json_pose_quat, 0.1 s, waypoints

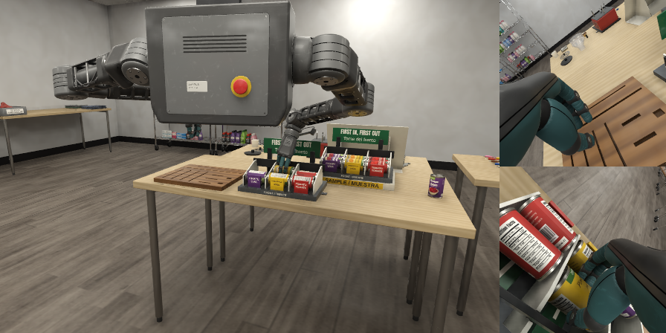R 535 -101 83, 23 19 -95, -96 17 -20, 44, tips 16 17 124, 24 76 125, 7 75 125, -10 43 56. L 520 300 222, 10 -4 -99, -97 20 -10, 16, tips 15 -31 125, 24 -62 126, 6 -62 126, -10 -40 66. Base. Camera -834 -244 431, 95 21 -24, 21 -98 0
{"right": {"position": [0.535, -0.101, 0.083], "rotation": [0.151, -0.645, 0.749, -0.006], "gripper": 0.044, "thumb": [0.016, 0.017, 0.124], "index": [0.024, 0.076, 0.125], "middle": [0.007, 0.075, 0.125], "ring": [-0.010, 0.043, 0.056]}, "left": {"position": [0.520, 0.300, 0.222], "rotation": [0.028, -0.631, 0.774, -0.045], "gripper": 0.016, "thumb": [0.015, -0.031, 0.125], "index": [0.024, -0.062, 0.126], "middle": [0.006, -0.062, 0.126], "ring": [-0.010, -0.040, 0.066]}, "base": [0.000, 0.000, 0.000]}

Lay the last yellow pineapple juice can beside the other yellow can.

{"right": {"position": [0.534, -0.101, 0.080], "rotation": [0.152, -0.642, 0.752, -0.008], "gripper": 0.030, "thumb": [0.020, 0.064, 0.105], "index": [0.021, 0.052, 0.119], "middle": [0.005, 0.051, 0.115], "ring": [-0.010, 0.042, 0.056]}, "left": {"position": [0.519, 0.300, 0.222], "rotation": [0.029, -0.631, 0.774, -0.047], "ring": [-0.010, -0.041, 0.066]}}
